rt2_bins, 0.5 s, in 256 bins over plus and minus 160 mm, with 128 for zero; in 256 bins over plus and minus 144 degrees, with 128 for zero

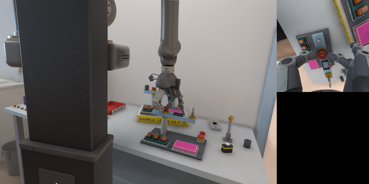R 297 -242 137, 2 -2 -100, 87 -49 3, 26, tips 0 -28 157, 30 95 176, 0 22 159, -30 100 174. Base. Camera -499 -290 385, 95 22 -21, 23 -97 4

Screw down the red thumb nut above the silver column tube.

0 129 130 128 128 128 183 209 128 129 128 128 143 119 128 130 129 128 141 120 128 128 128
